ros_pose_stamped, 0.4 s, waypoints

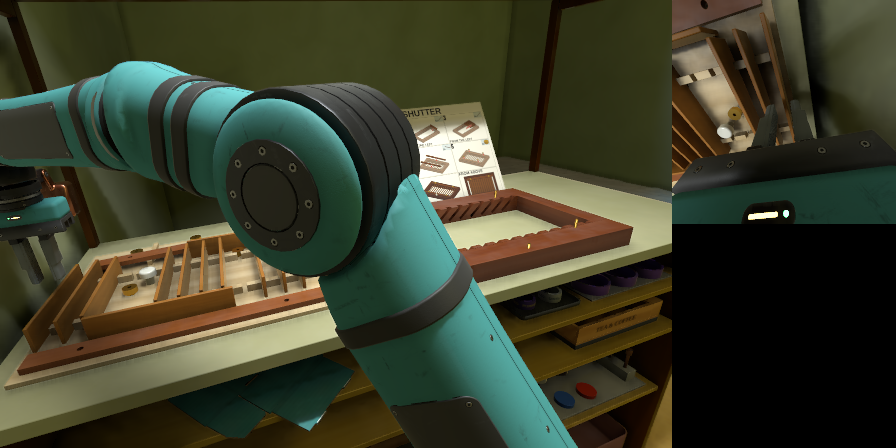R 509 738 85, 0 0 -100, -26 97 0, 20. Base. Camera -26 265 346, 93 -2 -37, -4 -100 -7
pose: {position: {x: 0.5093, y: 0.7380, z: 0.0855}, orientation: {x: 0.131, y: -0.991, z: -0.001, w: 0.000}}
gripper: {position: 0.0204}
base: {forward: 0.0000, left: 0.0000, turn_left: 0.000}

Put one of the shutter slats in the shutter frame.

pose: {position: {x: 0.5099, y: 0.7376, z: 0.0534}, orientation: {x: 0.131, y: -0.991, z: -0.001, w: 0.000}}
